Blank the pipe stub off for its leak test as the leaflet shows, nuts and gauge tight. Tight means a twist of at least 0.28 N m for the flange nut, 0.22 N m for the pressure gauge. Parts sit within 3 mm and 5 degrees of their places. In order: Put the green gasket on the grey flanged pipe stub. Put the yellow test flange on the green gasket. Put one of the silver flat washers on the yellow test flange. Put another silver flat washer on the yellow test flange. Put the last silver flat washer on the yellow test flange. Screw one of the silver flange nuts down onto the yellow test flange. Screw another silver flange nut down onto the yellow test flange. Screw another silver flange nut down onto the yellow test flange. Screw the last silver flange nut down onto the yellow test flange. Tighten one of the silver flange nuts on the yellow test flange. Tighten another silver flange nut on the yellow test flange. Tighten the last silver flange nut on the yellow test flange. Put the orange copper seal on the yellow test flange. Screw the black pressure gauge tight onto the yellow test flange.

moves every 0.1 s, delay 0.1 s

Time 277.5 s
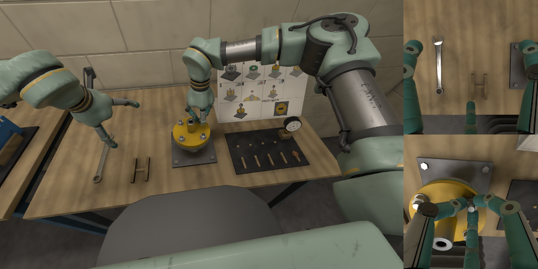C552 R496610354500600500595500468012t500485645i516504646m492509645e561534332 L428589334493588547580477556142t500582647i571459647m429459647e370533275 E492552

R501499499500505500500t501525484i463490473m524475476
R501499499500504500500
hold
R501499499500503500500t501525484i462491473m523474476
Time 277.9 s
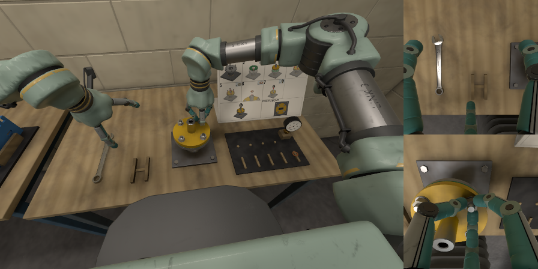C552 R496610354500600500593500463012t500485645i516504646m492509645e561534332 L428589334493588547580477556142t500582647i571459647m429459647e370533275 E492552

hold
R501499499500503500500
R501499499500503500500t501525484i461492472m522473475
R501499499500503500500t501525484
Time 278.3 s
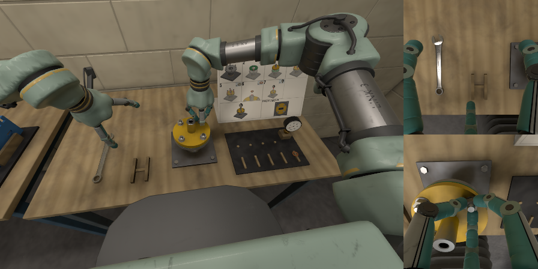C552 R496610354501600500592500461012t500485645i515504646m491508645e561534332 L428589334493588547580477556142t500582647i571459647m429459647e370533275 E492552

R501499499500503501500t501525484m522472475
R501499499500503501500t502525484i461492472
R501499499500503500500t502525484
R501499499500503500500t502525484
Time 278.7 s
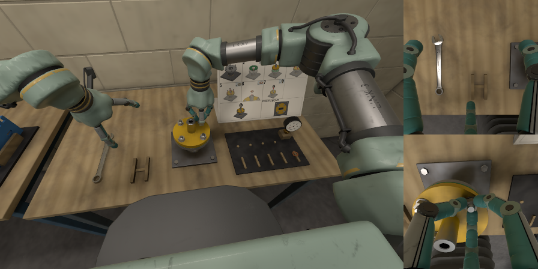C552 R496610354500600500591500458012t500485645i515505646m491508645e561535332 L428589334493588547580477556142t500582647i571459647m429459647e370533275 E492552

R501499499500503500500t502525484i461493472m522472475
R501499499500503500500t502525484
R501499498500503500500t502525484m522471475
R501499498500503500500t502525484i461493472
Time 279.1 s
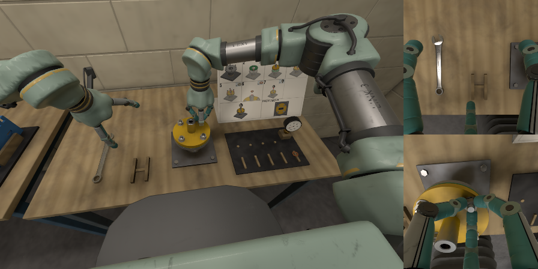C552 R496610354500600501590500456012t500485645i514506646m489507645e561534332 L428589334493588547580477556142t500582647i571459647m429459647e370533275 E492552

R501499498500503500500t502525484
R501499498500504500500t502525484m524473475
R501499498500505500500t502525484
R501499498500506501500t502525484
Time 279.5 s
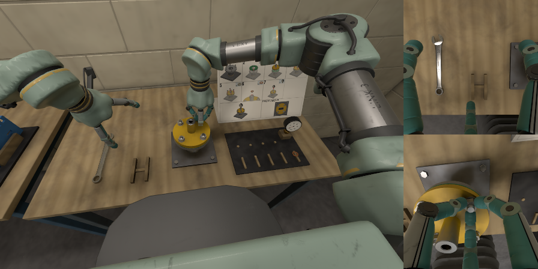C552 R496610354501600501588500453012t500485645i514506646m489506646e561534331 L428589334493588547580477556142t500582647i571459647m429459647e370533275 E492552

R501499498499505501500t502525484
R501499498499504500500t502525484
R501499498500504500500t502525484
R501499499500500500500t502526484
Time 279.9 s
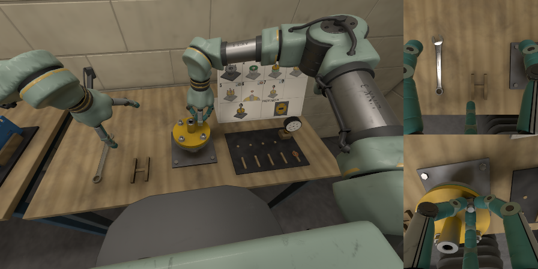C552 R496610354500600500586500450012t500485645i514506646m489506646e561535331 L428589334493588547580477556142t500582647i571459647m429459647e370533275 E492552

Rt502526484
R501499499500499500500t502525484
Rt502525484
Rt502525484
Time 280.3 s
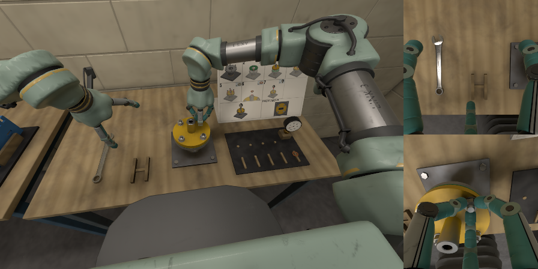C552 R496610354500600500587500451012t500485645i514506646m489506646e561535332 L428589334493588547580477556142t500582647i571459647m429459647e370533275 E492552

R501499499500500501500t501516491i474491484m518485486
R501499499500498501500t500503499i495499498m503497498
R501499499500495500500t500499500i501501500m499500500
R501498500500492500500t500498500i501502500m498500500
R501498500500491500500t500497500i502502500m497501500
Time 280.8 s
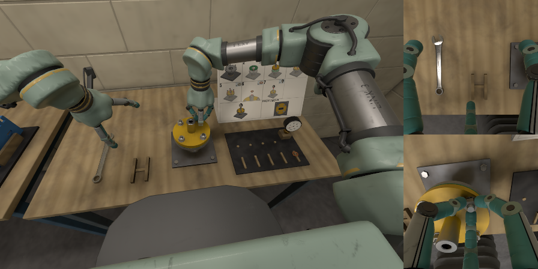C552 R496610354500600500589500455016t500483646i516507646m488508646e561535332 L428589334493588547580477556142t500582647i571459647m429459647e370533276 E492552

Rt500494500i504504500m493503500
Rt500494500i504504500m492504500
Rm494503500
hold
